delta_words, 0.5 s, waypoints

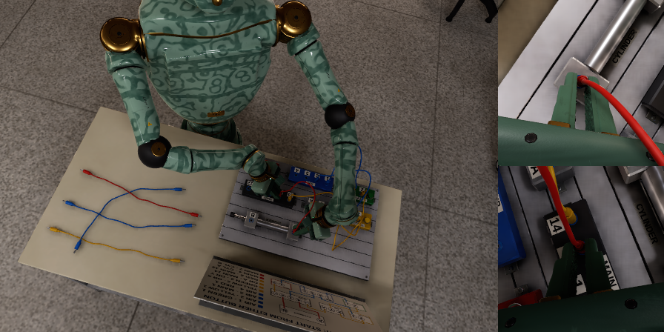R 205 1201 457, 53 82 -22, -41 2 -91, 10. L 267 1198 328, -48 87 -7, -13 1 99, 10. Base. Camera 2083, 8 90 42, 100 -9 0

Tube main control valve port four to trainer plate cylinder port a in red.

R right 2 down 4 near 2 tipaway 0 close 10 L down 6 tipleft 1 close 10
